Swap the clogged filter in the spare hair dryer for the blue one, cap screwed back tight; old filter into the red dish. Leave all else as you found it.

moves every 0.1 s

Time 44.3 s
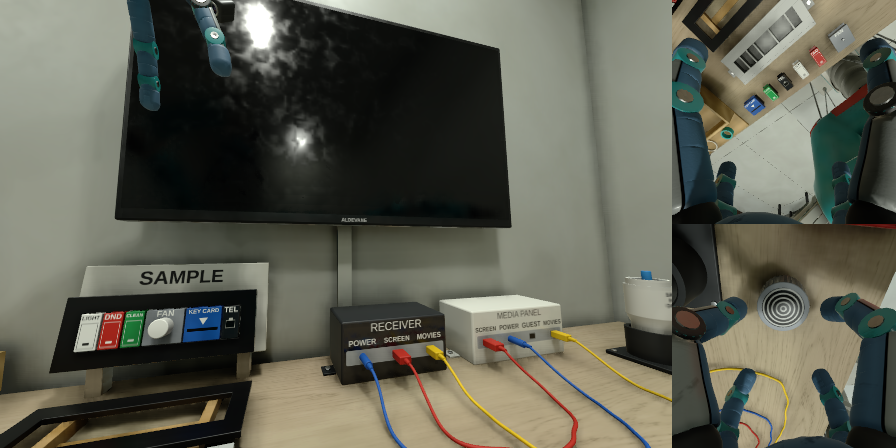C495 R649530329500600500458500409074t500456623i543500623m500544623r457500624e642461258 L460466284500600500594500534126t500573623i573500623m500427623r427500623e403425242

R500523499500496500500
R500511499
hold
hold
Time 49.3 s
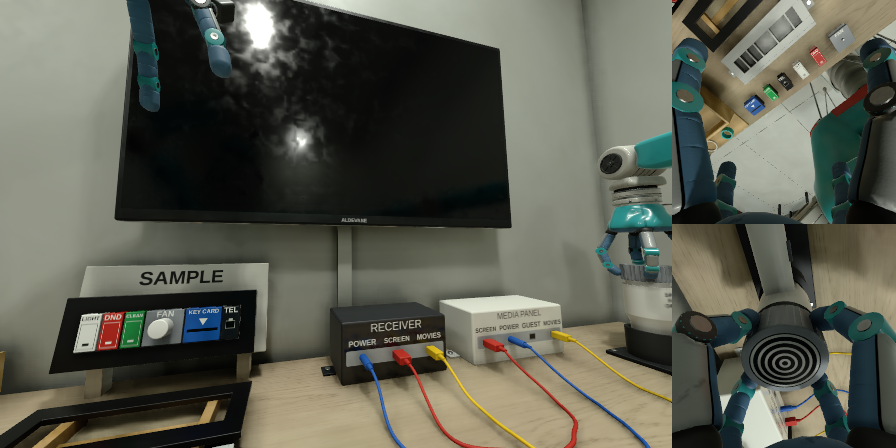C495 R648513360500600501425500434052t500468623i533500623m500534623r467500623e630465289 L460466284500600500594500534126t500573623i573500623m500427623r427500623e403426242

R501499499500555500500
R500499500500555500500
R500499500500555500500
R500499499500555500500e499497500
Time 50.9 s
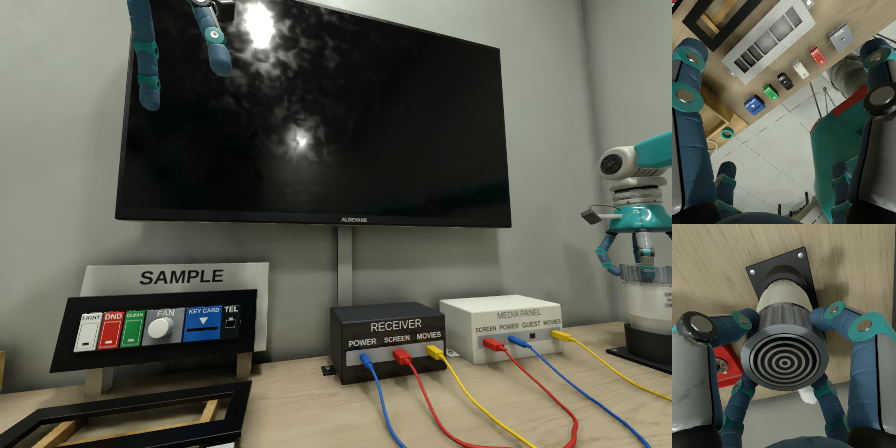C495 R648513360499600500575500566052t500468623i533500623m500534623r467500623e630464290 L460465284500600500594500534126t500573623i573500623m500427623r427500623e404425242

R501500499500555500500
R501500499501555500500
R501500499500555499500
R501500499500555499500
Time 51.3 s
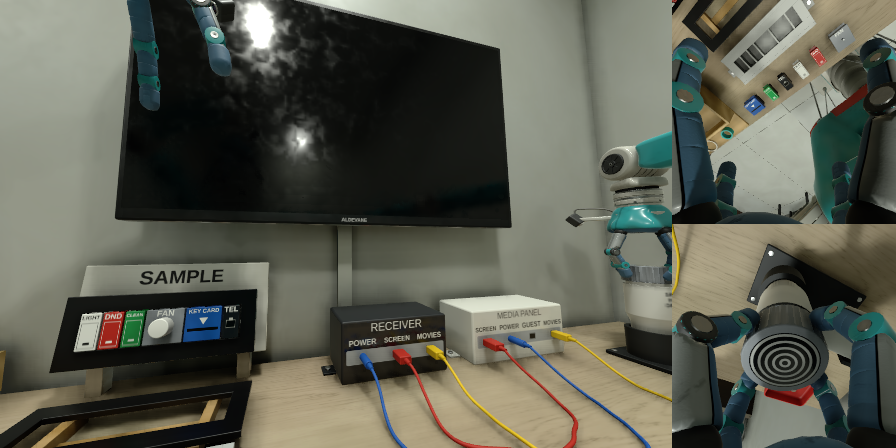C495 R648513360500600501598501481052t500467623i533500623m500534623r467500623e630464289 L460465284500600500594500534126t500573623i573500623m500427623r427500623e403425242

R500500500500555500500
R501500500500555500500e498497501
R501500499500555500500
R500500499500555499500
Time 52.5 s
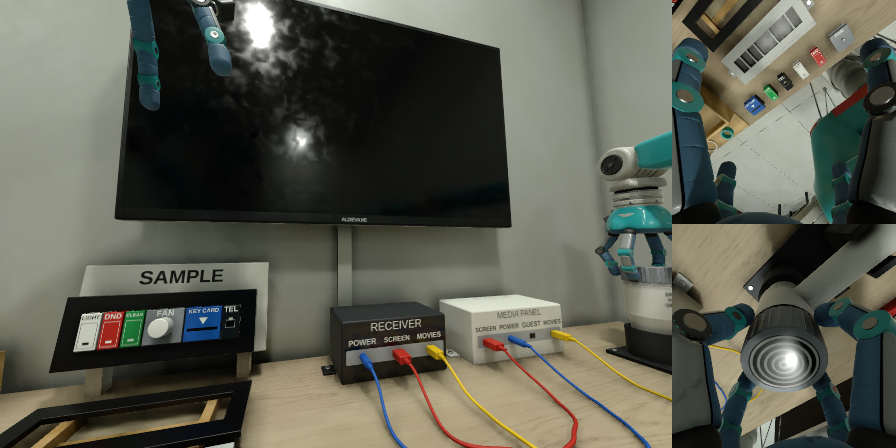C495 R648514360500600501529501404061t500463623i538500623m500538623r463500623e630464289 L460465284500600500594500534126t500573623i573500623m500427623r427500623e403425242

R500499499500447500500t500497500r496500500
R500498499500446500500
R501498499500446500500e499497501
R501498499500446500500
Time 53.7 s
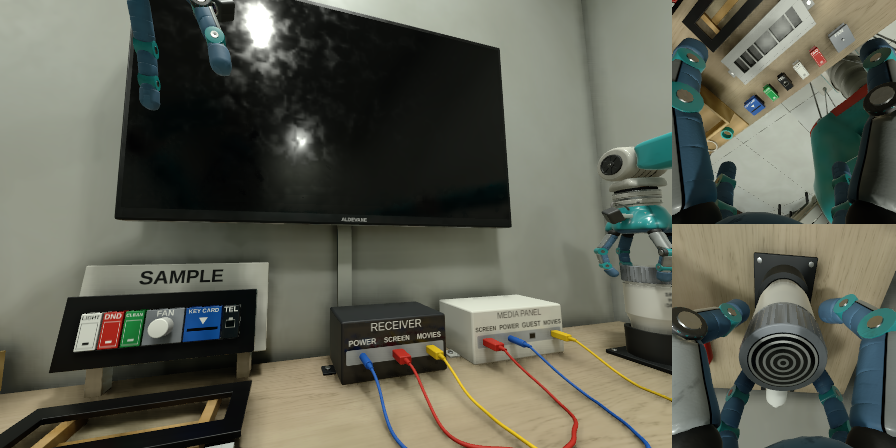C495 R648514360500600500536500593069t500459623i541500623m500542623r458500623e630465289 L460465284500600500594500534126t500573623i573500623m500427623r427500623e403425242

R501499499500446500500e500499500
R501498499500446500500
R500498500500446500500
R500499499500446500500
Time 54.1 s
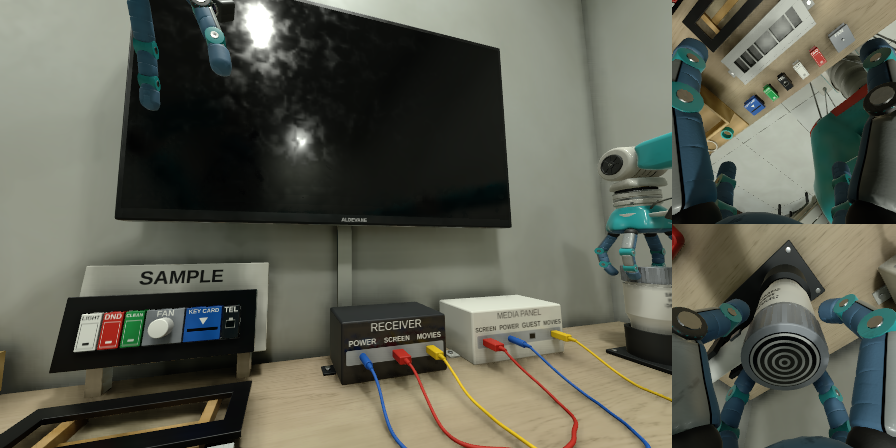C495 R648514360500600500458500591069t500459623i541500623m500542623r458500623e630465289 L460465284500600500594500534126t500573623i573500623m500427623r427500623e403425242

R500499499500446500500
R500498499500446500500
R500499500500446500500e499498501
R500499500500446500500
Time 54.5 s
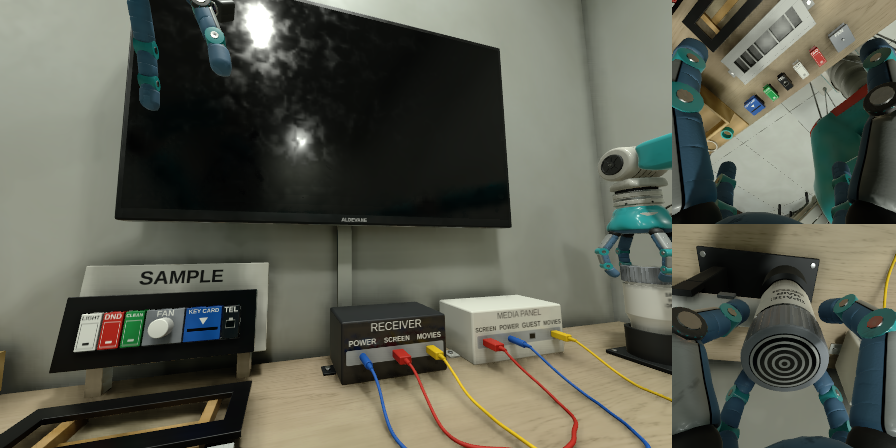C495 R648514360500600501406500534069t500459623i541500623m500542623r458500623e630465289 L460465284500600500594500534126t500573623i573500623m500427623r427500623e403425242

R500498500500446500500
R500499499499446500500
R500499499499446500500t500504500i496500500m500496500r504500500
R500499499500446500500t500505500i495500500m500495500r505500500
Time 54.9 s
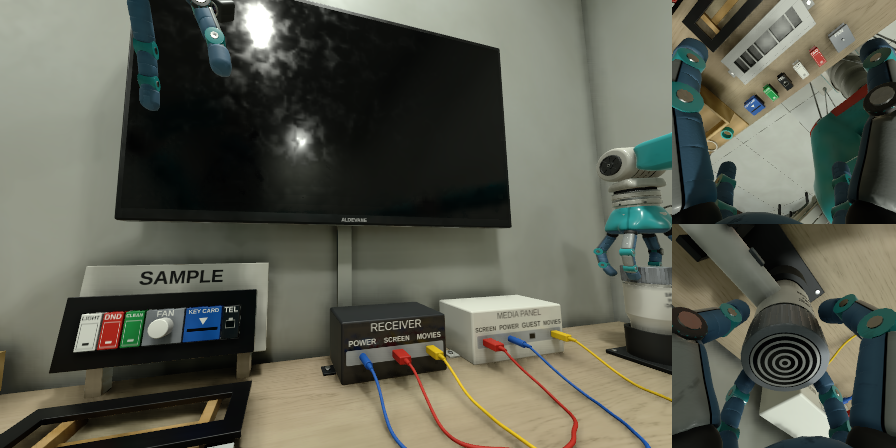C495 R648514360500600500410500456068t500459623i541500623m500541623r459500623e630466289 L460466284500600500594500534126t500573623i573500623m500427623r427500623e403425242

R501499499500449500500t500505500r505500500
R501498499500466500500t500505500i495500500m500495500r505500500
R500498499500484501500t500505500i495500500m500495500r505500500
Rt500505500i495500500r505500500
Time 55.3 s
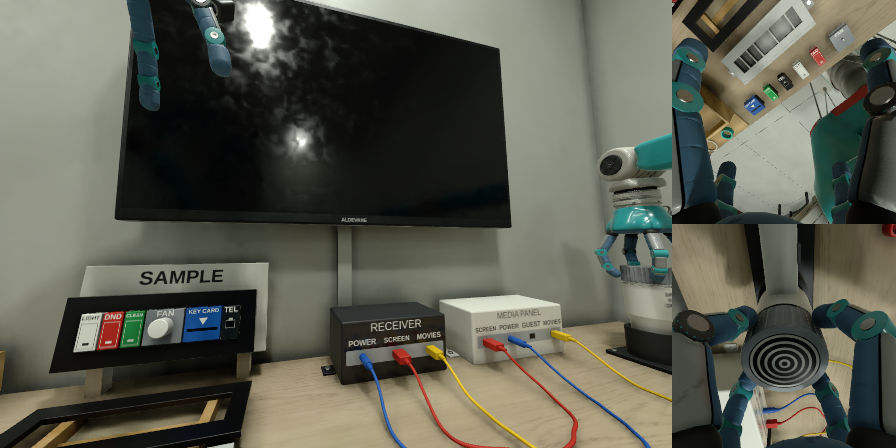C495 R648514360500600500442500418058t500465623i536500623m500536623r464500623e630466289 L460466284500600500594500534126t500573623i573500623m500427623r427500623e403425242

R500499499500499500500t500500499i501500500m500501500r502500500
Rt500505499i494500499m500494499r507500499
Rt500509497i487500496m500487496r513500496
Rt500513497i482500495m500482495r518500495
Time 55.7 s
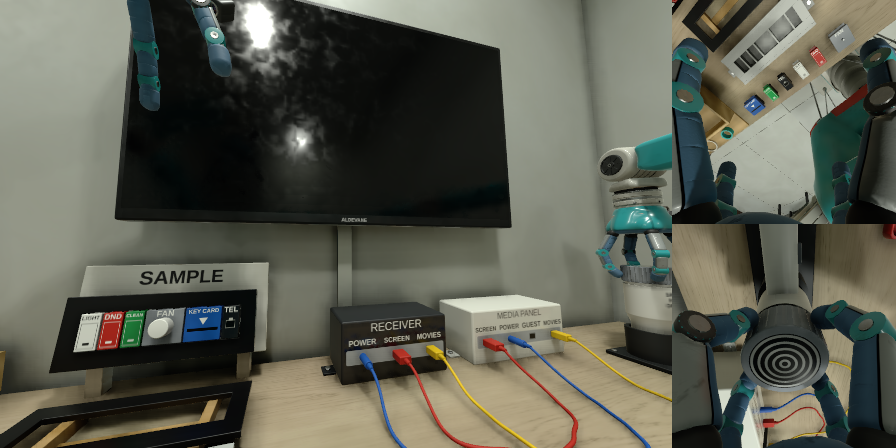C495 R648514360500600500444500417055t500467623i534500623m500535623r466500623e630466289 L460466284500600500594500534126t500573623i573500623m500427623r427500623e403425242

R501499500500502500500r517500494
R501498499500508500500
R500498499500526500500
R500499499500544500500r516500495e499497499
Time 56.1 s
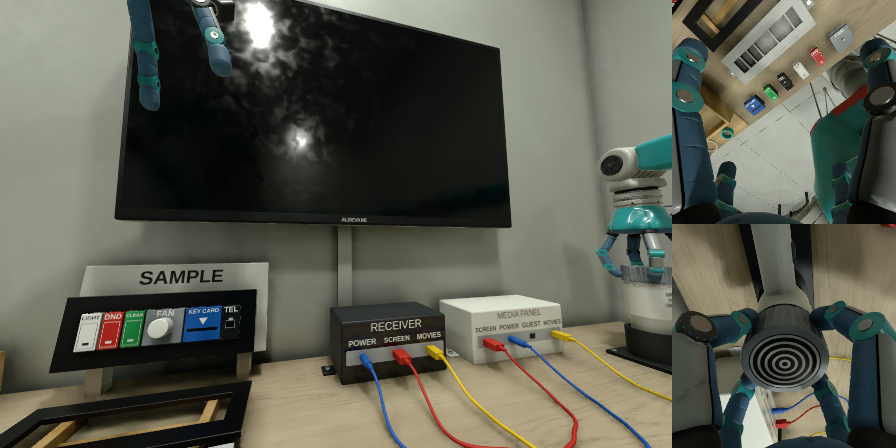C495 R648514360500600500431500428053t500467623i534500623m500534623r467500623e630466289 L460466284500600500594500534126t500573623i573500623m500427623r427500623e403425242

R500499499500552500500
R500499499500554500500
R500499500500554500500
R500499499500555499500
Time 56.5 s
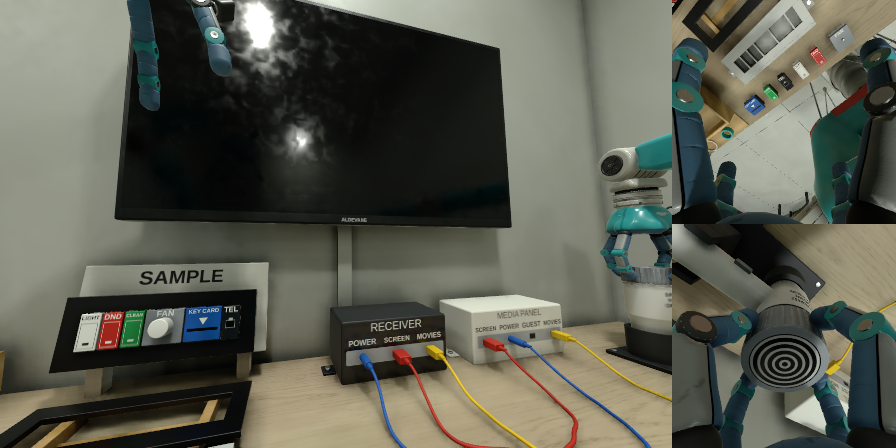C495 R648514360499600500400499498053t500467623i534500623m500534623r467500623e630466289 L460466284500600500594500534126t500573623i573500623m500427623r427500623e403425242

R500499499500555499500
R500499499501554500500
R500499500501554500500e499496500
R500499500500554500500
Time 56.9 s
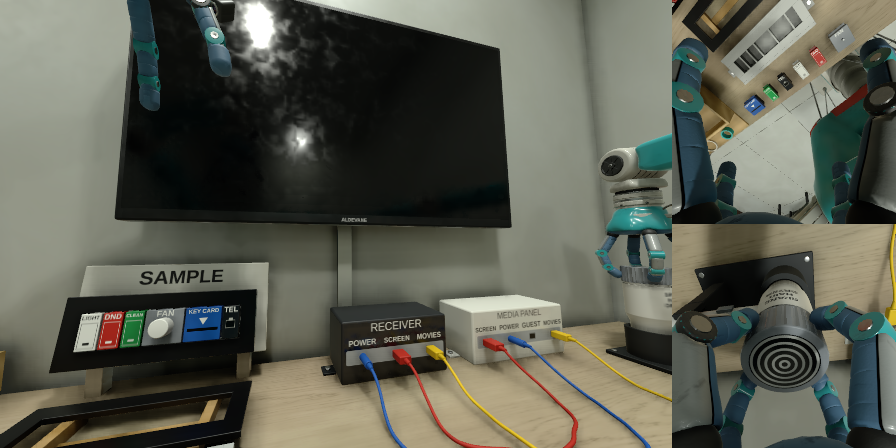C495 R648514360500600501429500570053t500467623i534500623m500534622r467500623e630465289 L460465284500600500594500534126t500573623i573500623m500427623r427500623e403425242

R500499500500554500500
R501499499500555500500
R501499499500554500500
R500499500500555500500
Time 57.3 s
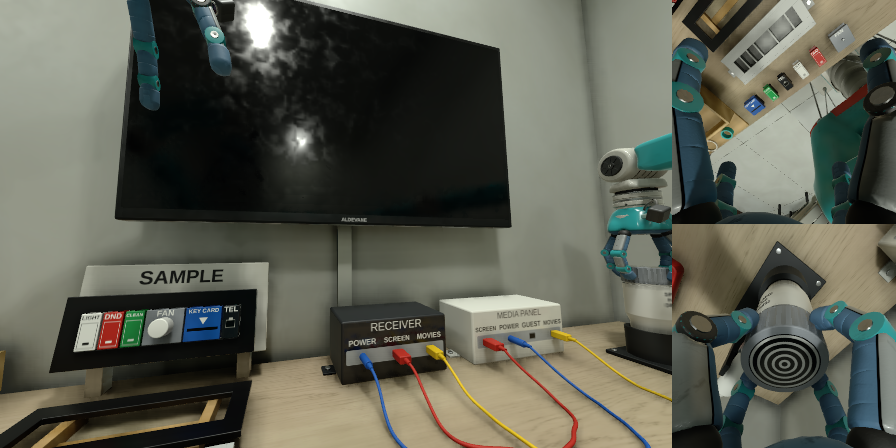C495 R648514360499600500501500600053t500467623i534500623m500534622r467500623e630465290 L460465284500600500594500534126t500573623i573500623m500427623r427500623e403425242

R500499500501555499500
R500499499501554499500
R501499499500554500500
R501499499500555500500e499497501
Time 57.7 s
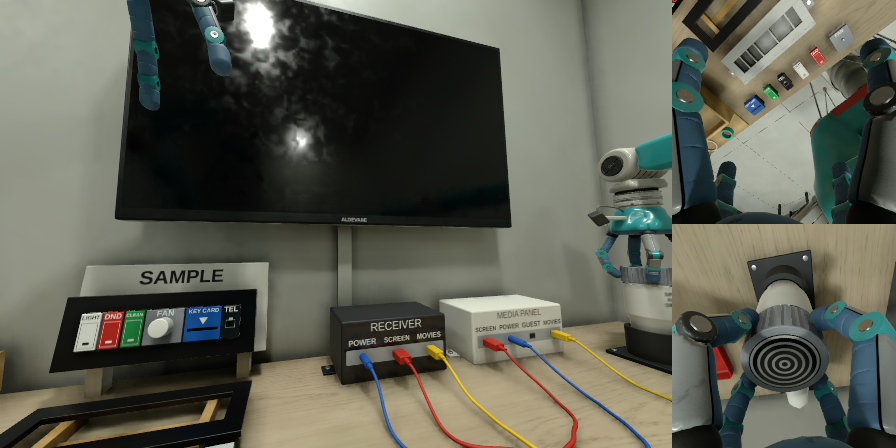C495 R648514360499600500573500569053t500467623i534500623m500534623r467500623e630465289 L460465284500600500594500534126t500573623i573500623m500427623r427500623e403425242

R500499500500555499500
R500499499500554499500
R501499499500554500500
R501499499500554500500
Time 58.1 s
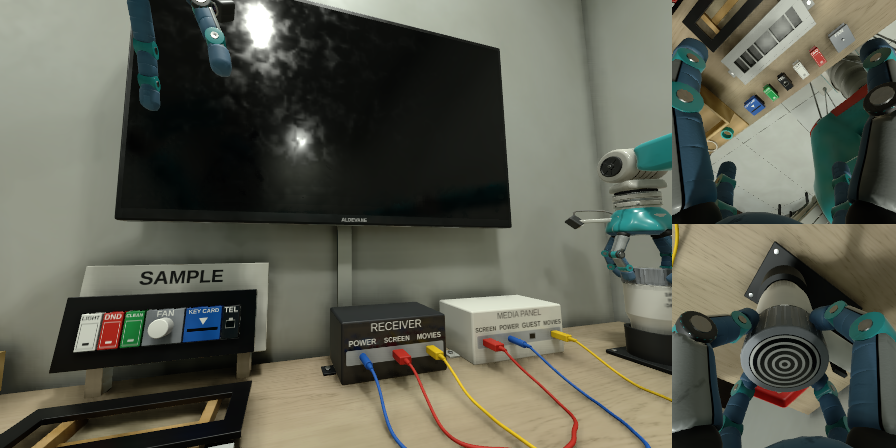C495 R648514360500600500600500496053t500467623i534500623m500534623r467500623e630465289 L460466284500600500594500534126t500573623i573500623m500427623r427500623e403425242

R500499499500555500500
R500499499500555499500
R500499499500555499500
R500499499500554500500e499497500
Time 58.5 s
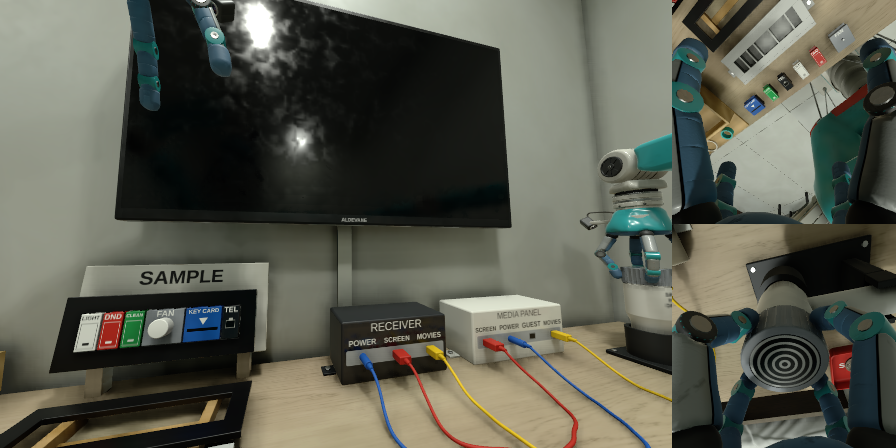C495 R648515360500600500566500425053t500467623i534500623m500534623r467500623e630465289 L460466284500600500594500534126t500573623i573500623m500427623r427500623e403425242

R501499499500554500500
R500499500500551500500t500509497i487500497m501488497r512500497
R500499499500534500500t500503499i496500499m500496499r504500499
R500499499500516500500t500499500i501500500m500501500r499500500
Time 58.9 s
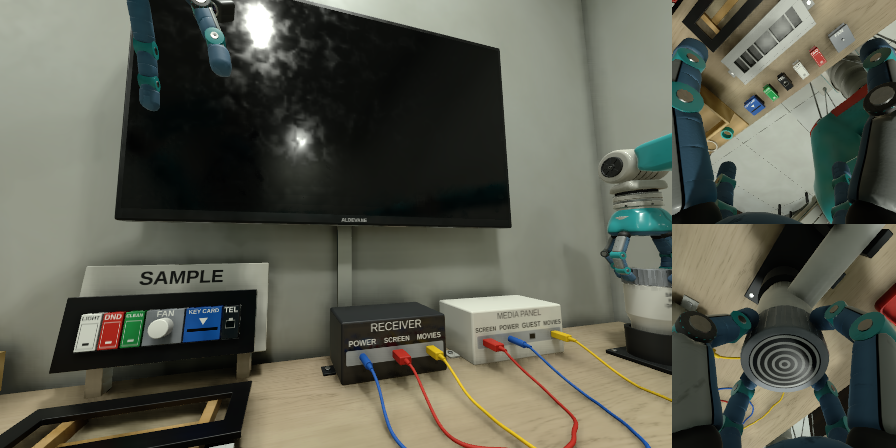C495 R648515360499600500504500400054t500467623i534500623m500534623r466500623e630464289 L460466284500600500594500534126t500573623i573500623m500427623r427500623e403426242

R500499499500503500500t500498500i502500500m500502500r498500500
R500499500500494500500t500497500i503500500m500503500r497500500
R500499500500478500500t500496500i504500500m500504500r496500500
R500499500500463500500t500494500i506500500m500506500r494500500
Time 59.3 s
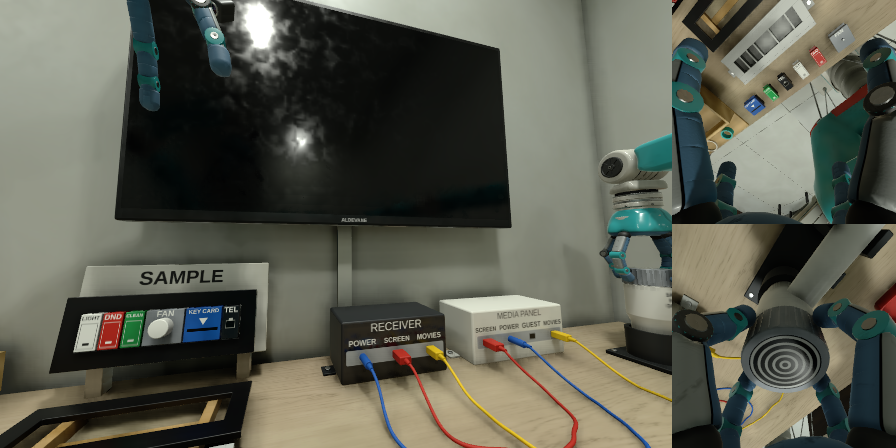C495 R648515360500600500514500401061t500463623i537500623m500538623r463500623e630464289 L460466284500600500594500534126t500573623i573500623m500427623r427500623e403425242

R500499499500457500500i504500500m500504500
R501499499500455500500i503500500
R501498499500455500500
R500498499500455500500e500499500
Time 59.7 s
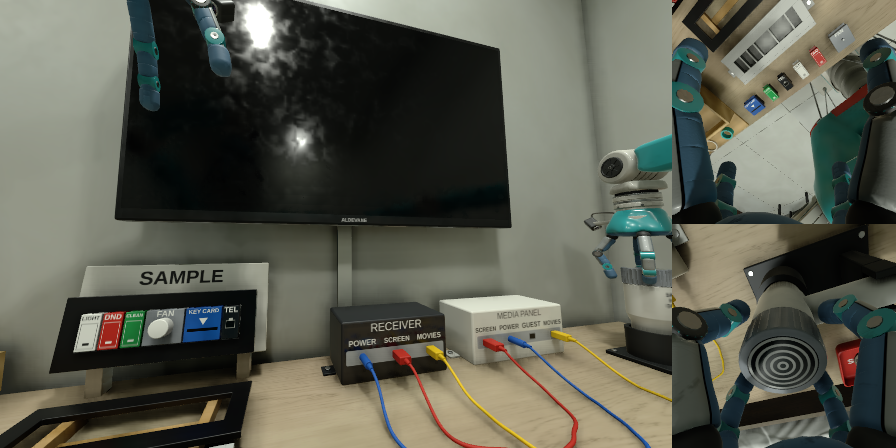C495 R648515360500600500572500430069t500459623i541500623m500541623r459500623e630465289 L460466284500600500594500534126t500573623i573500623m500427623r427500623e403425242

R500499499500455500500
R500499499500455500500t500504500i496500500m500496500r504500500
R500499499500455500500t500505500i495500500m500495500r505500500
R500498500500457501500t500505500r505500500
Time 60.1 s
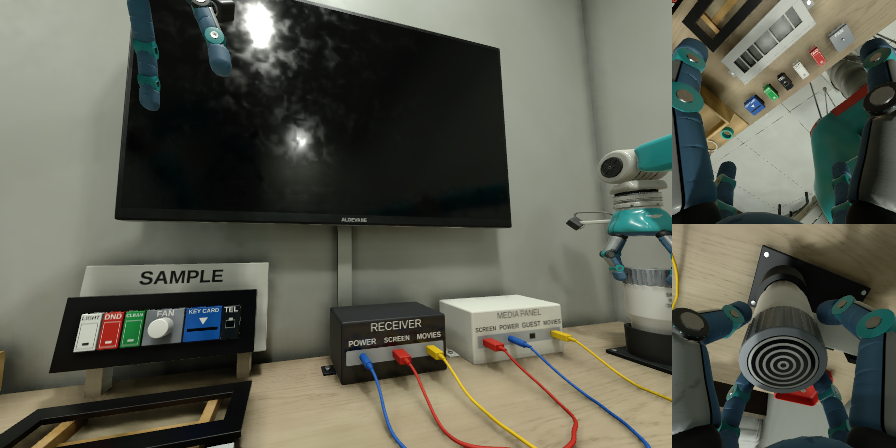C495 R648515360500600501599500489064t500462623i539500623m500539623r461500623e630465289 L460465284500600500594500534126t500573623i573500623m500427623r427500623e403425242

R501498500500471501500t500505500i495500500m500496500r505500500
R500499499500487500500t500505500i495500500m500496500r505500500
R500499499500498500500t500505500m500496500r505500500
R500499499500506500500t500499500i495500500m500501500r499500500
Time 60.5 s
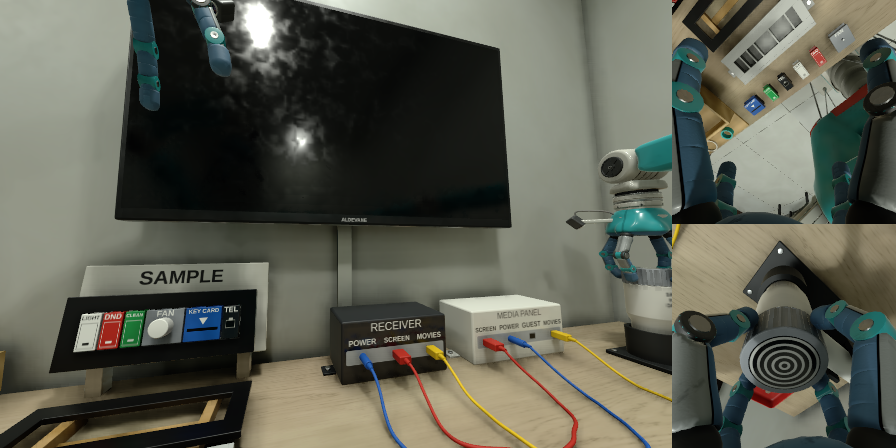C495 R648515360500600501599500516056t500466623i534500623m500535623r465500623e630465289 L460465284500600500594500534126t500573623i573500623m500427623r427500623e403425242

R500499500500519500500t500503499i497500499m500497499r504500499
R501499499500532500500t500508498i491500498m500490498r511500497e499497500
R501499499500538500500t500513497i485500496m500483496r518500495
R500498499500539500500t500512496i484500495m500483495r518500494
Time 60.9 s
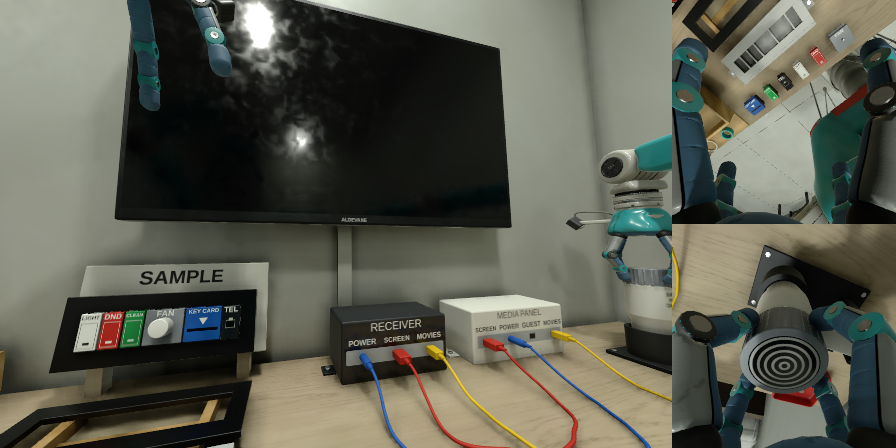C495 R648515360500600500599501483054t500467623i533500623m500534623r466500623e630464289 L460465284500600500594500534126t500573623i573500623m500427623r427500623e403425242

R500499499500539500500i484500495r517500495
R500499499500539499500r517500495
R500498499500537499500m500484496
R500498500500534500500
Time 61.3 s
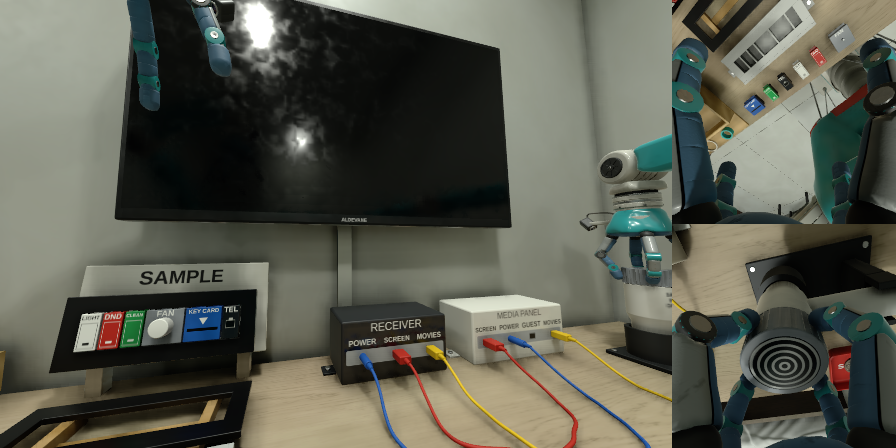C495 R648515360500600500569500428053t500468623i533500623m500534622r466500623e630464289 L460465284500600500594500534126t500573623i573500623m500427623r427500623e403425242

R500498499500529500500
R500498499500524500500
R500498499501520500500
R500498499501516500500
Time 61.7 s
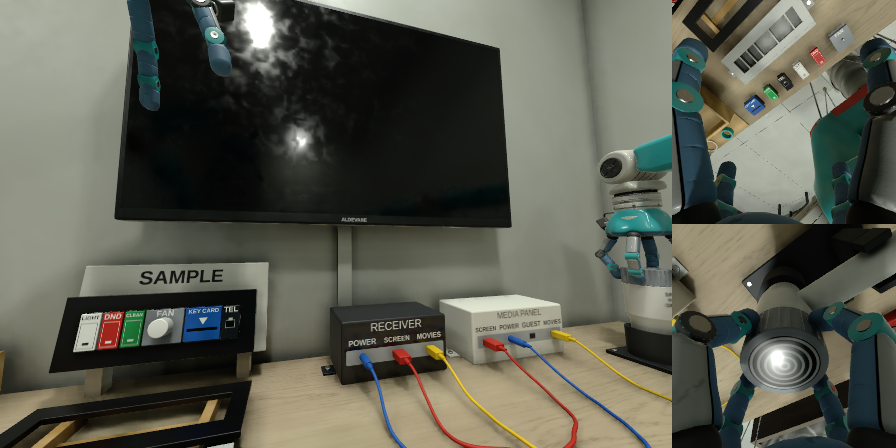C495 R648515360500600500538500408053t500468623i533500623m500534623r466500623e630465289 L460465284500600500594500534126t500573623i573500623m500427623r427500623e403425242

R500498498500513500500
R500498499500511500500
R501498499500507500500
hold
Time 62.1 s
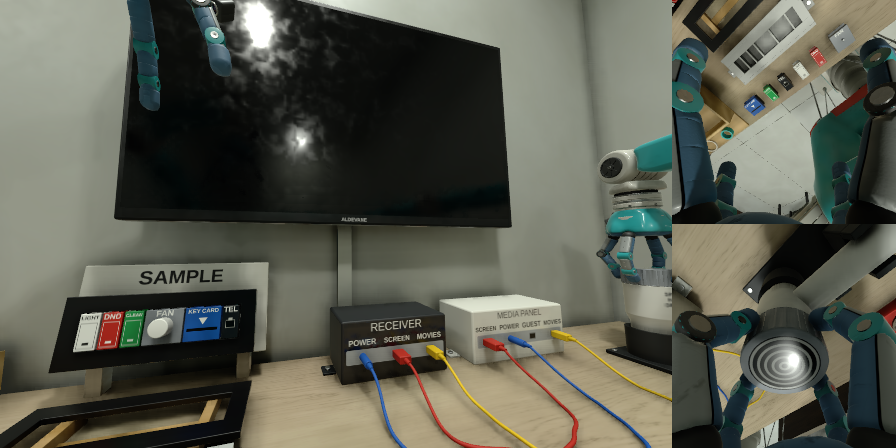C495 R648515360500600500526501403053t500467623i533500623m500534623r466500623e630465289 L460465284500600500594500534126t500573623i573500623m500427623r427500623e403425242

hold
Rt500509498i488500497m500487497r514500497
R500498498t500503499i496500499m500496499r505500499
Rt500499500i501500500m500501500r499500500
Rt500498500i502500500m500502500r498500500
Rt500497500i503500500m500503500r497500500
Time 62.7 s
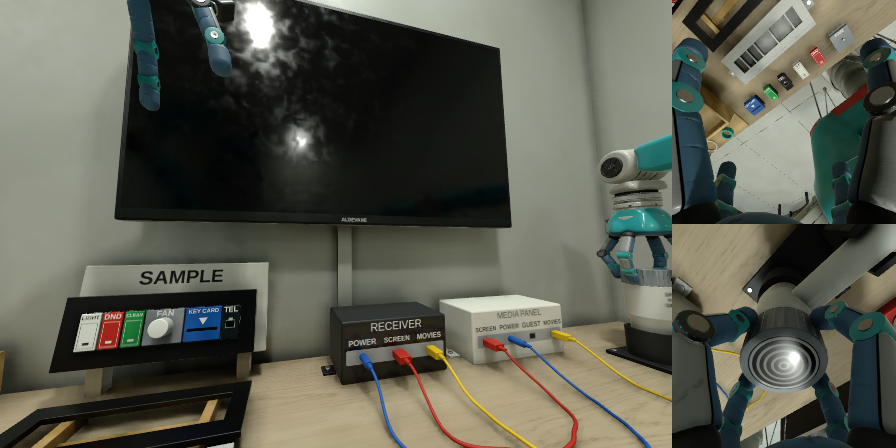C495 R648515360500600500525500403056t500466623i534500623m500536623r464500623e630465289 L460465284500600500594500534126t500573623i573500623m500427623r427500623e403425242

R500499499t500496500i504500500m500504500r496500500
Rt500495500i506500500m500504500
hold
Ri503500500
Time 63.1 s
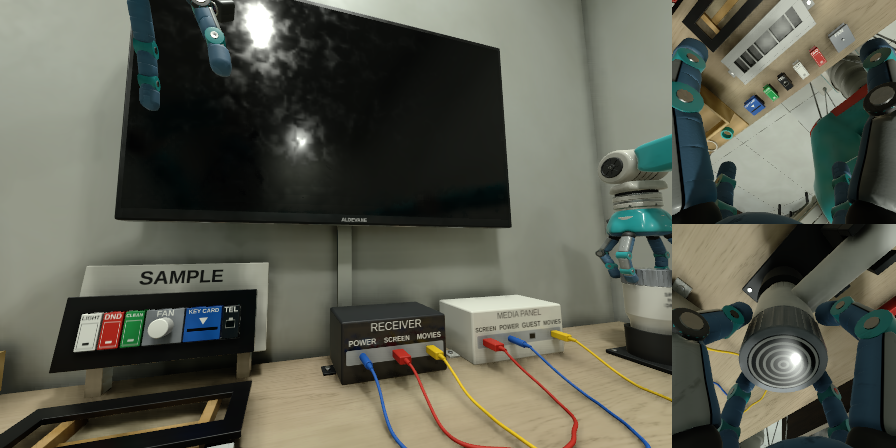C495 R648515360500600500524500403066t500460623i540500623m500540623r460500623e630465289 L460465284500600500594500534126t500573623i573500623m500427623r427500623e403425242

Rr499500500
R500497499t500496500i504500500m500504500r496500500
R500490499500497500500t500487500i512500500m500513500r487500500
R500480499500495500500t500484500i516500500m500516500r484500500e497494502
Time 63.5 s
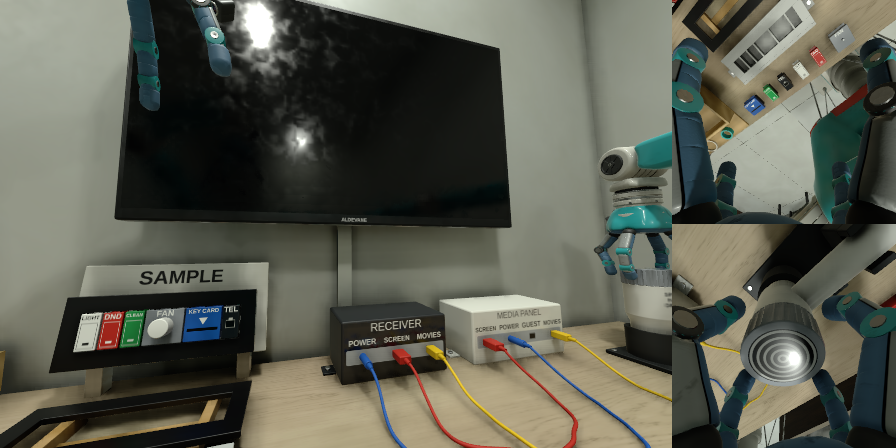C495 R648513360500600500527500404082t500452623i547500623m500547623r453500624e630464289 L460465284500600500594500534126t500573623i573500623m500427623r427500623e403425242

R499466498500494500500e495490503
R496456495500494500500i507500500e495487500
R489456485500494500500
R483460475500493500500
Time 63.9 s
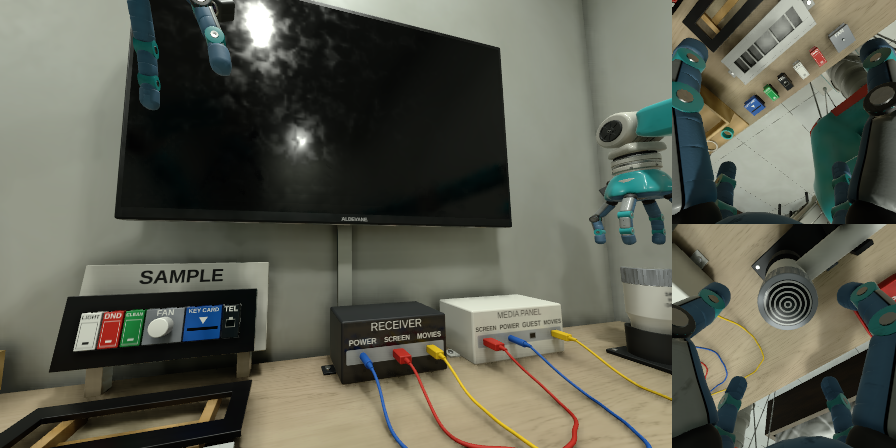C495 R645495355500600501536501407100t500443623i557500623m500556623r444500623e629459287 L460465284500600500594500534126t500573623i573500623m500427623r427500623e404425242

R478470467499493500500
R475479465499494500500
R479486472500494500500
R486491480500494500500
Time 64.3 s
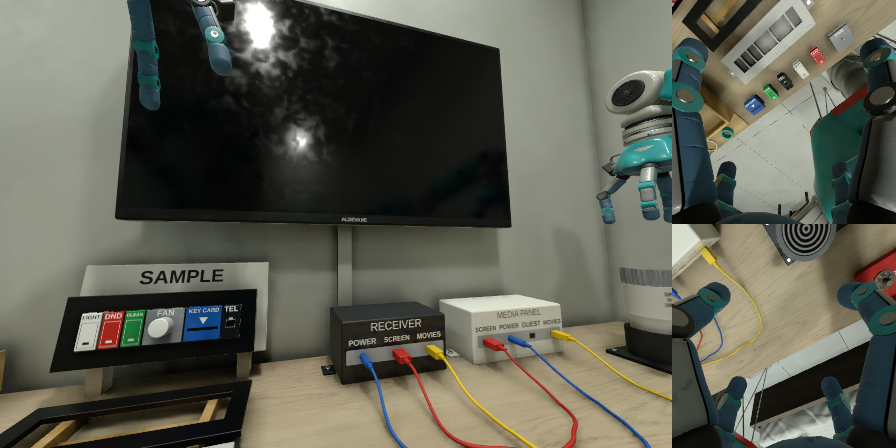C495 R636487343501600501544500410100t500443623i557500623m500557623r444500623e636459275 L460465284500600500594500534126t500573623i573500623m500427623r427500623e404425242

R493495489
R498498496499499501500
hold
hold
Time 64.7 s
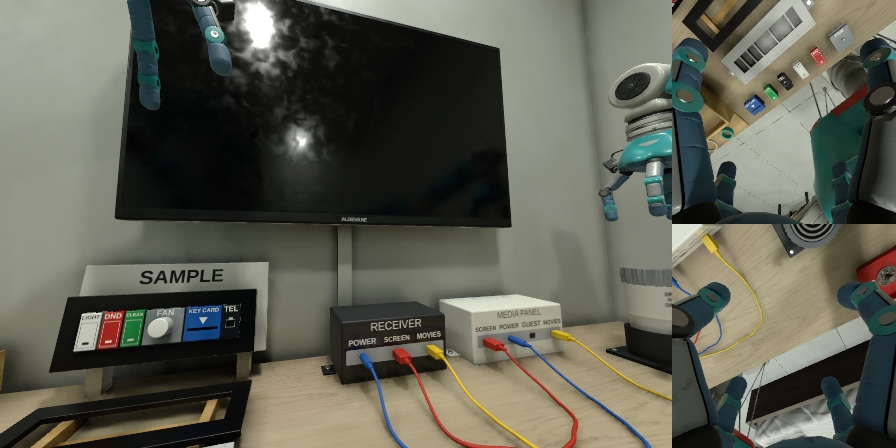C495 R634487341500600500546500411100t500443623i557500623m500557623r444500623e637459273 L460465284500600500594500534126t500573623i573500623m500427623r427500623e403425242

hold
hold
hold
hold
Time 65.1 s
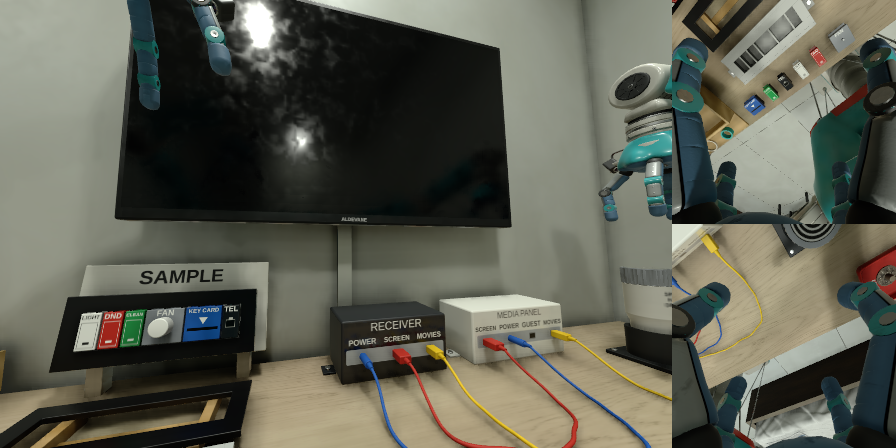C495 R634487341500600500546500411100t500443623i557500623m500557623r444500623e637459273 L460465284500600500594500534126t500573623i573500623m500427623r427500623e403425242

hold
hold
hold
hold
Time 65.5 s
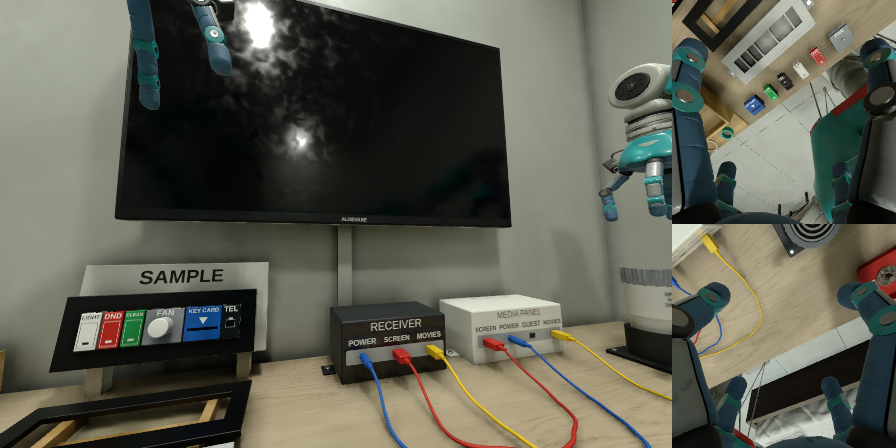C495 R634487341500600500546500411100t500443623i557500623m500557623r444500623e637459273 L460465284500600500594500534126t500573623i573500623m500427623r427500623e403425242

done
